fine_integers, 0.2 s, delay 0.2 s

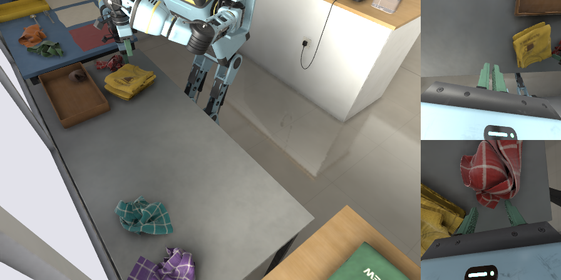R 366 -271 42, 0 -1 -100, -40 -92 1, 60. L 540 141 351, 0 0 -100, -42 -91 0, 8. Base. Camera 1006 1057 954, -46 -46 -76, -71 71 0
36593,-27090,4202,30654,-6317,80,5985,54026,14097,35082,30653,-6783,-22,823,0,0,0

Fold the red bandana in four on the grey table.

36734,-26950,3402,30938,-4668,74,5985,54039,14104,35055,30651,-6783,-28,911,4,17,1
